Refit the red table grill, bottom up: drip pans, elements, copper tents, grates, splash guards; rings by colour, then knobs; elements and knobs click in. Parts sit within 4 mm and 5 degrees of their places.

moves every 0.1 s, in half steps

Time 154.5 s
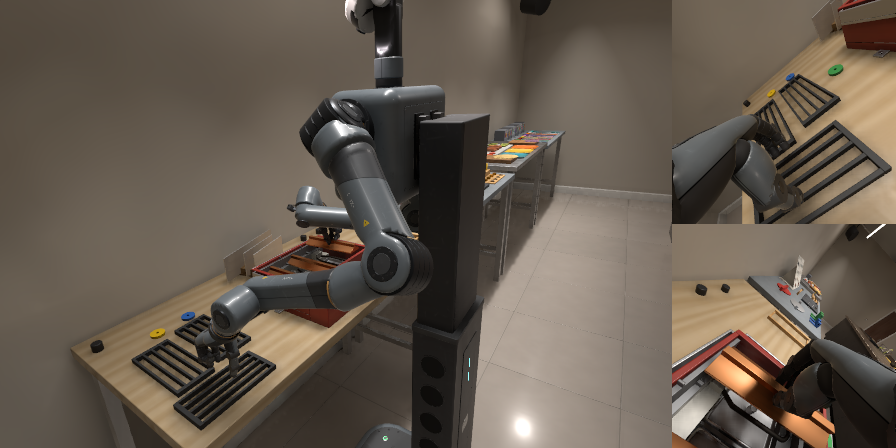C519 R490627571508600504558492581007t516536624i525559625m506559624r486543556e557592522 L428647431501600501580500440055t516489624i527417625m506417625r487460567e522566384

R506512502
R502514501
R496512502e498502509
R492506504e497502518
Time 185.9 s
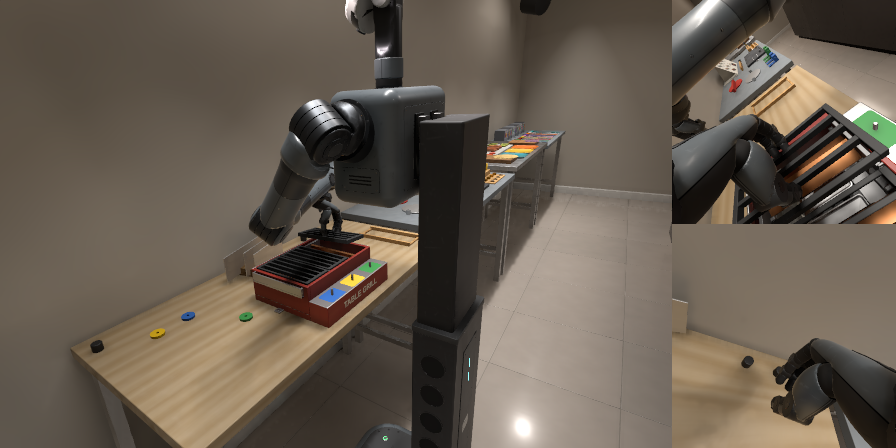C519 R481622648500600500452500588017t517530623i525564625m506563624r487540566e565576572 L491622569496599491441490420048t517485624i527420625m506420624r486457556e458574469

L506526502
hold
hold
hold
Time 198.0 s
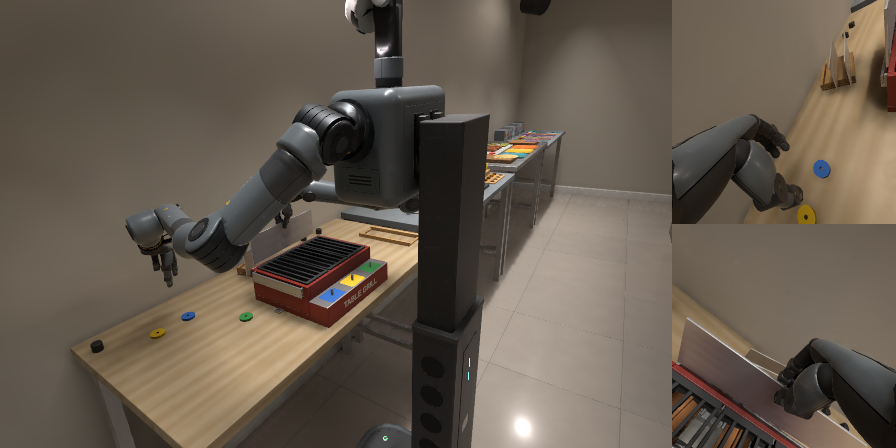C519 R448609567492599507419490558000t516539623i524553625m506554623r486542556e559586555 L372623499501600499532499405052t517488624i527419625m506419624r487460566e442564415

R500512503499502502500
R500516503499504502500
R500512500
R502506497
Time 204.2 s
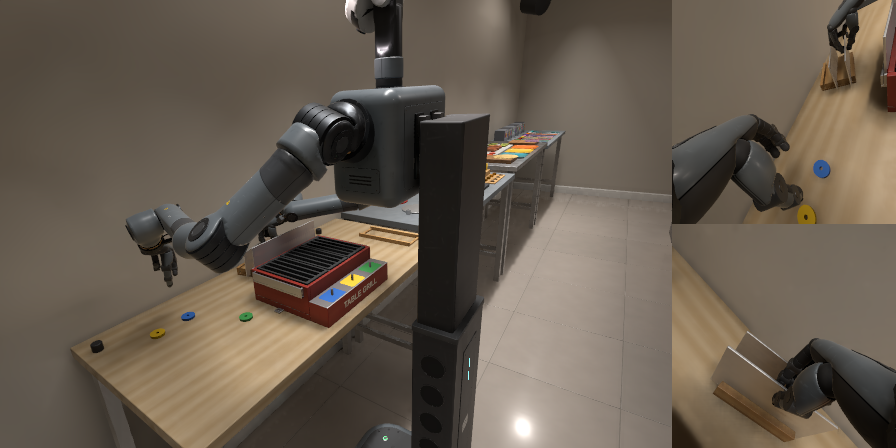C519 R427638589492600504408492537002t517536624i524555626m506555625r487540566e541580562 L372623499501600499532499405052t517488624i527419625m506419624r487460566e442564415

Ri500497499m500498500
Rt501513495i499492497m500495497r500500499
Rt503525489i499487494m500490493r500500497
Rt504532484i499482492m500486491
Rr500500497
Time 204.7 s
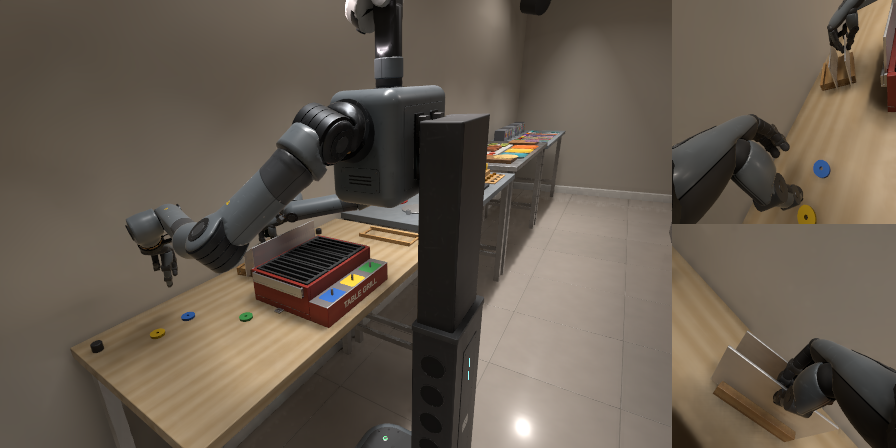C519 R427638589493600504408492537000t517539623i524553625m506553624r487540564e541580562 L372623499501600499532499405052t517488624i527419625m506419624r487460566e442564415

Rt505531485i499482492m500485492r500500497
hold
Rr500500497
hold
Rr500501497
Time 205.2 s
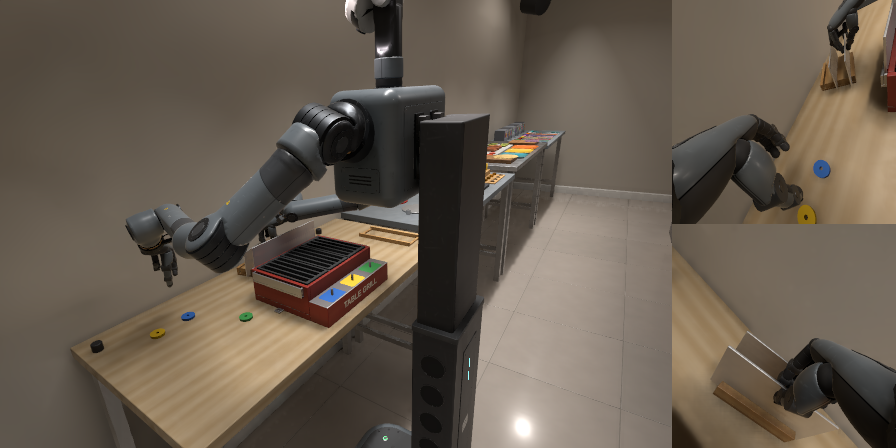C519 R427638589492600504408492537000t517539623i524553625m506553624r487540560e541580562 L372623499501600499532499405052t517488624i527419625m506419624r487460566e442564415

hold
hold
R500488500r500501499
R500476500
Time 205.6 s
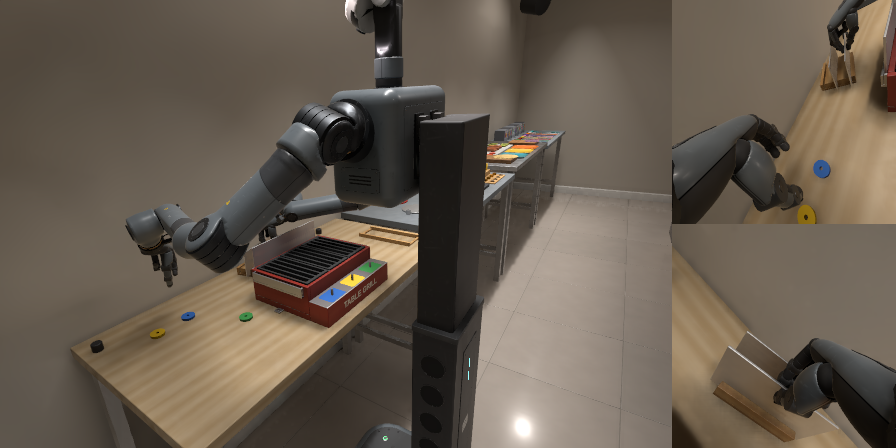C519 R427638589493600504408492537000t516539623i524553625m506553624r487541558e541580562 L372623499501600499532499405052t517488624i527419625m506419624r487460566e442564415

R500466500e506494515
R500460500
R500452500
R501440496
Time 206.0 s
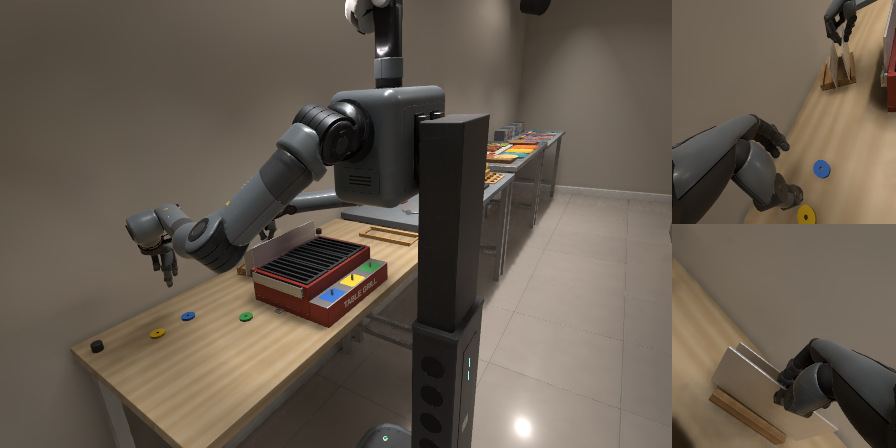C519 R427631589492600504408492537000t516539623i524553625m506553624r487542557e542579565 L372623499501600499532499405052t517488624i527419625m506419624r487460566e442564415

R503420492500496500500
R505402486500492500500
R505396476500488500500
R509402467500484500500
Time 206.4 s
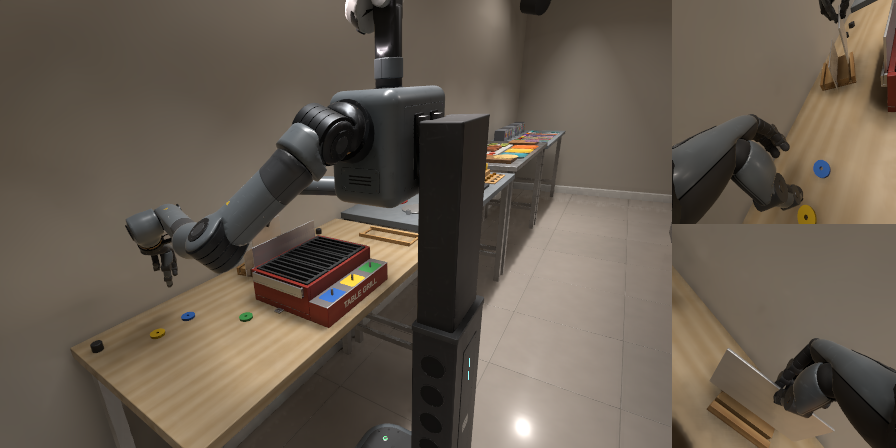C519 R428611586492600503406491532000t516539623i524553625m506553624r487542557e544577569 L372623499501600499532499405052t517488624i527419625m506419624r487460566e442564415

R511410458500480500500
R514418451500474500500
R516428442500470500500
R518438436500468500500
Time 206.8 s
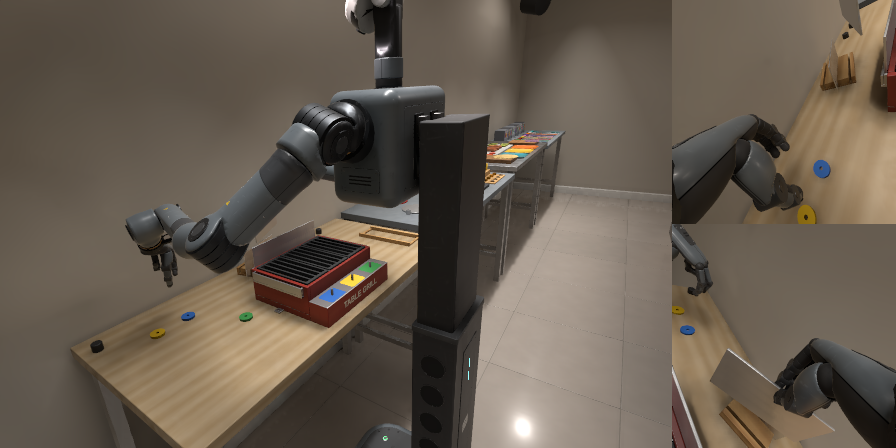C519 R430595578491600503402491518000t516539623i524553625m506553624r487542557e545574573 L372623499501600499532499405052t517488624i527419625m506419624r487460566e442564415

R519450432498466499500
R519458427498464499500
R521466426500462500500
R522472424500462500500
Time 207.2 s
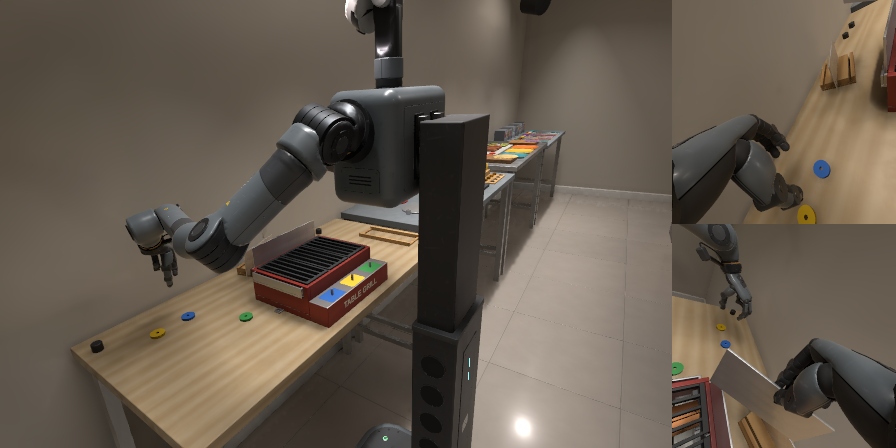C519 R435584561491600500401491489000t516539623i524553625m506553624r487542557e546572576 L372623499501600499532499405052t517488624i527419625m506419624r487460566e442564415

R520478423498460499500
R520484423498460499500
R522488424499462502500
R522490424499462502500
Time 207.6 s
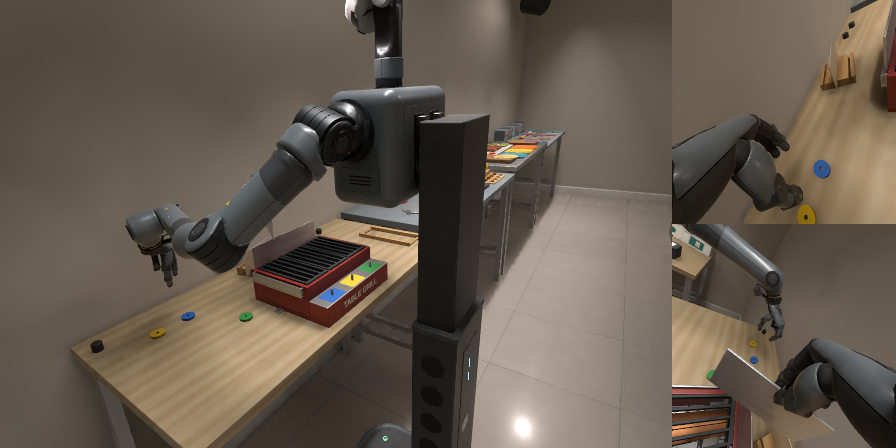C519 R439581546491600498407491465000t516539623i524553625m506553624r487542557e545571576 L372623499501600499532499405052t517488624i527419625m506419624r487460566e442564415

R522490424498462499500
R521490426498462499500
R519496424500462500500
R521504426500462500500
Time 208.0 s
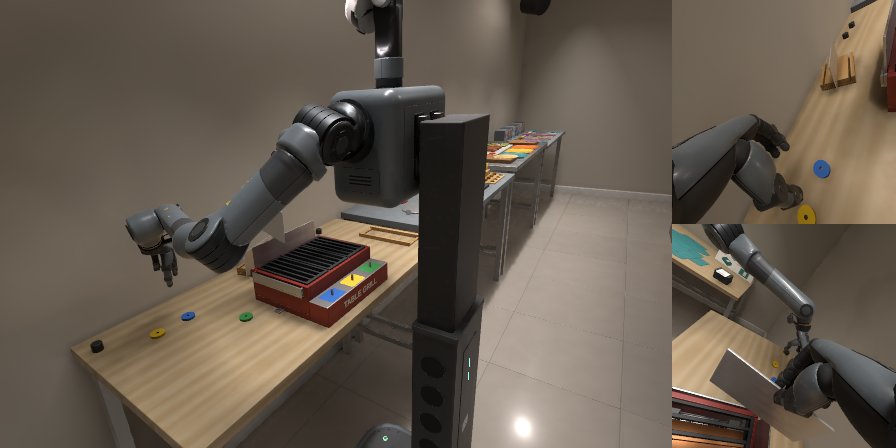C519 R444580528492600495423491437000t516539623i524553625m506553624r487542557e541570576 L372623499501600499532499405052t517488624i527419625m506419624r487460566e442564415

R519514432497466500500
R517528440497470500500
R514548451500476500500
R512564464500482500500t507531485i498481491m500486492r500501499
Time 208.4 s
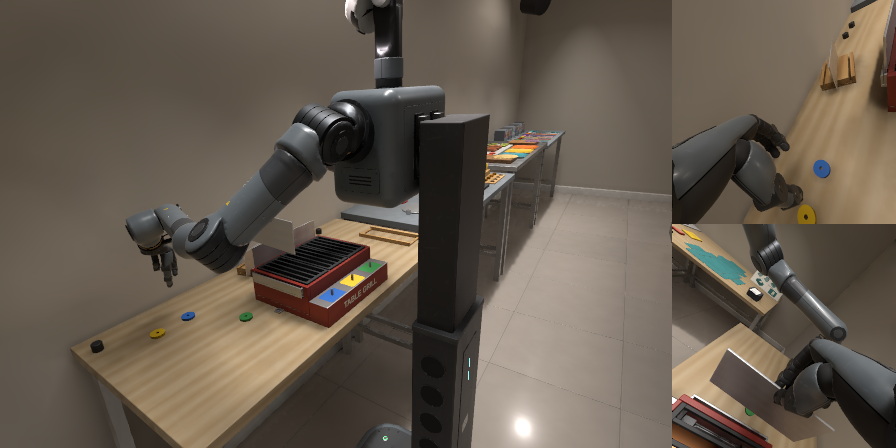C519 R447586515494600493439491421000t516539623i524553625m506553624r487542557e539572574 L372623499501600499532499405052t517488624i527419625m506419624r487460566e442564415

R507582478498488499500
R503592490
R502584497
R502562501500500503500
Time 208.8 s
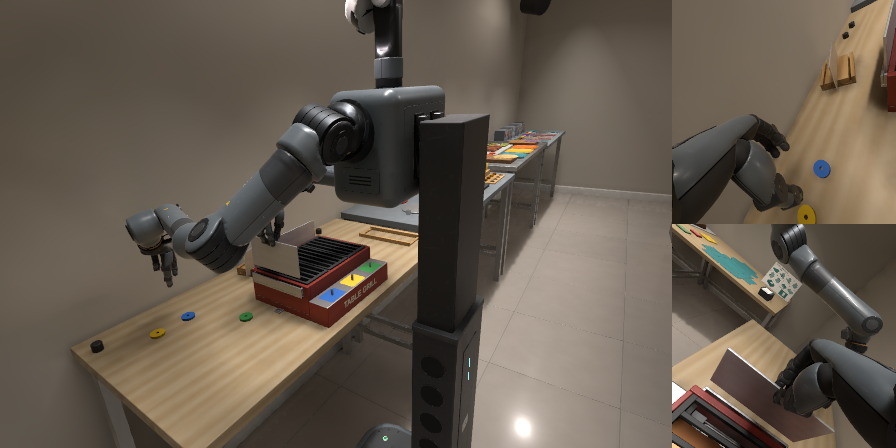C519 R448604512495600492443491418000t517539623i524553625m506553624r486543556e543575571 L372623499501600499532499405052t517488624i527419625m506419624r487460566e442564415

R502532501
R502508501500500500500
hold
hold
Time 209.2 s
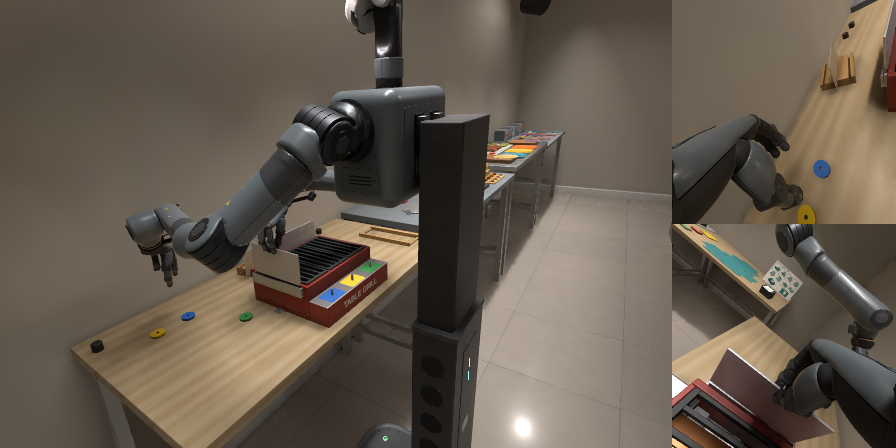C519 R448609512494600492444490418000t517539623i524553625m506553624r486543556e544576570 L372623499501600499532499405052t517488624i527419625m506419624r487460566e442564415

R500506497
R500512497500500503500
R500512497
R502508501
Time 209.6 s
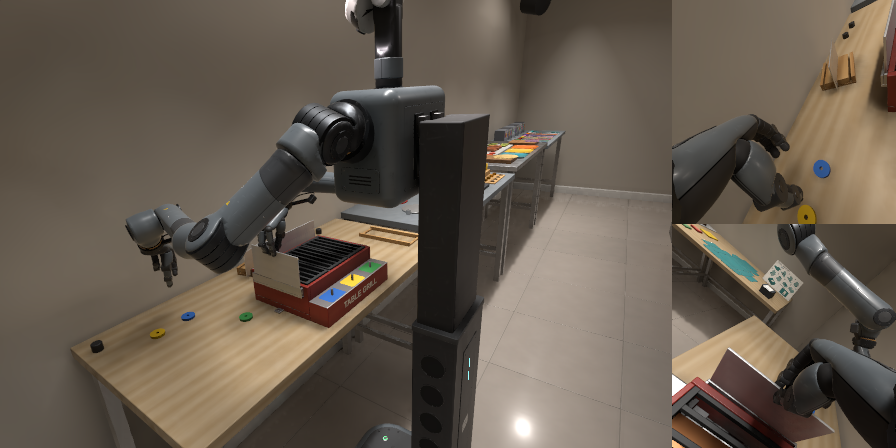C519 R448611511493599492444490418000t517539623i524553625m506553624r486543556e544577569 L372623499501600499532499405052t517488624i527419625m506419624r487460566e442564415

R502504504
R505504506
R506504509
R507504510500500497500
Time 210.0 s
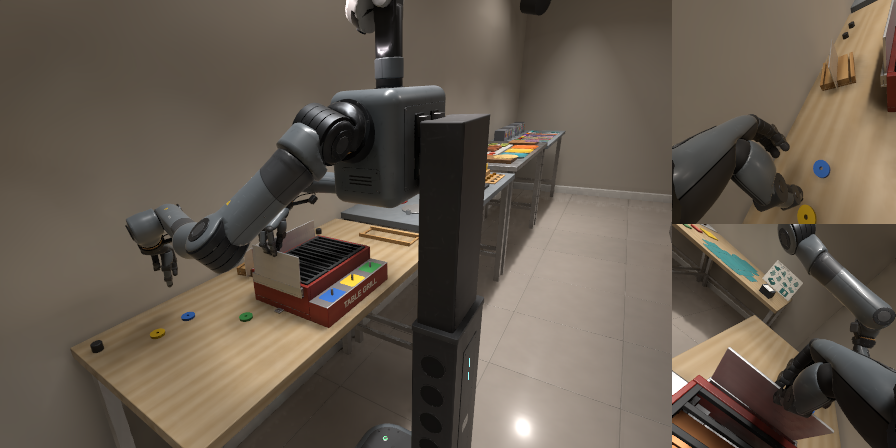C519 R448611512493599492444490418000t517539623i524553625m506553624r486543556e545577570 L373623499501600500532499405052t517488624i527419625m506419624r487460566e442564415

R500508510498500493500
R491510508494500491500
R486510509496500492500
R484512511
